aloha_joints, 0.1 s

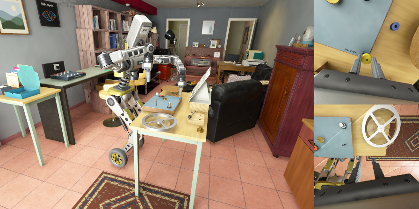R joints 127 70 -100 124 -66 102 37, 321 -271 298, 0 0 -100, 33 -94 0, 31. L joints 89 41 -103 102 -93 78 -107, 439 170 88, 0 0 -100, -21 98 0, 28. Torso joints 293. Base. Camera 837 -1321 581, -36 85 -37, 92 40 2
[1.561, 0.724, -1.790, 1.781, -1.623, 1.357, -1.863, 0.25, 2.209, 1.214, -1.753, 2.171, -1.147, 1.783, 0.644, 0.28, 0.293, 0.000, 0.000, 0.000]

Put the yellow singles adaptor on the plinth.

[1.560, 0.721, -1.790, 1.784, -1.625, 1.356, -1.856, 0.16, 2.209, 1.214, -1.753, 2.171, -1.147, 1.783, 0.644, 0.28, 0.293, 0.000, 0.000, 0.000]
